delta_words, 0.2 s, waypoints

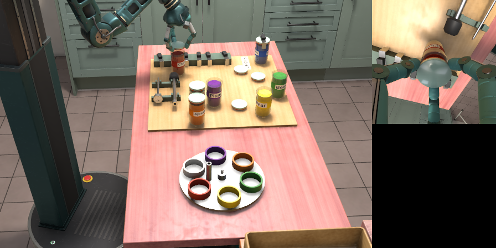R -45 827 1549, 0 100 0, -99 0 13, 49, tips 0 -33 152, 29 17 152, -29 16 152. Base. Camera 962, -1 61 79, 100 2 0

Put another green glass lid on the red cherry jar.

R right 1 down 15 near 1 close 15t500512497i485490494m516491494 B500500500
